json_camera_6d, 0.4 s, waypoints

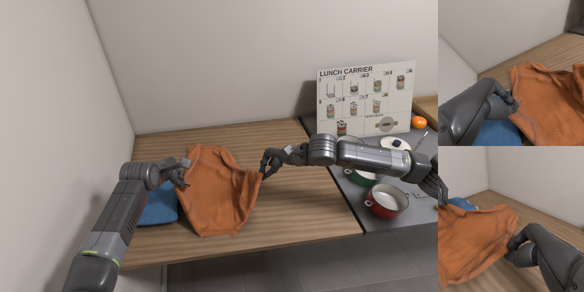R 143 94 825, -40 77 50, -38 -63 68, 0, tips 14 39 125, 22 47 125, 7 48 126, -10 43 56, -22 42 51. L -120 113 783, 31 63 71, 14 71 -69, 0, tips 14 -41 125, 22 -45 124, 7 -53 126, -10 -43 56, -22 -42 51. Base. Camera 764, -4 -72 -69
{"right": {"position": [0.143, 0.094, 0.825], "rotation": [-0.836, -0.081, -0.543, -0.379, -0.631, 0.677], "gripper": 0.000, "thumb": [0.014, 0.039, 0.125], "index": [0.022, 0.047, 0.125], "middle": [0.007, 0.048, 0.126], "ring": [-0.010, 0.043, 0.056], "little": [-0.022, 0.042, 0.051]}, "left": {"position": [-0.120, 0.113, 0.783], "rotation": [0.941, -0.313, -0.132, 0.140, 0.711, -0.689], "gripper": 0.000, "thumb": [0.014, -0.041, 0.125], "index": [0.022, -0.045, 0.124], "middle": [0.007, -0.053, 0.126], "ring": [-0.010, -0.043, 0.056], "little": [-0.022, -0.042, 0.051]}, "base": [0.000, 0.000, 0.000]}

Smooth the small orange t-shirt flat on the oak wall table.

{"right": {"position": [0.143, 0.094, 0.824], "rotation": [-0.835, -0.082, -0.544, -0.379, -0.631, 0.677], "gripper": 0.000, "thumb": [0.018, 0.064, 0.115], "index": [0.020, 0.037, 0.120], "middle": [0.005, 0.037, 0.120], "ring": [-0.010, 0.043, 0.056], "little": [-0.022, 0.042, 0.051]}, "left": {"position": [-0.120, 0.114, 0.785], "rotation": [0.941, -0.312, -0.133, 0.139, 0.713, -0.688], "gripper": 0.000, "thumb": [0.017, -0.064, 0.116], "index": [0.021, -0.039, 0.122], "middle": [0.005, -0.042, 0.121], "ring": [-0.010, -0.043, 0.056], "little": [-0.021, -0.041, 0.051]}, "base": [0.000, 0.000, 0.000]}
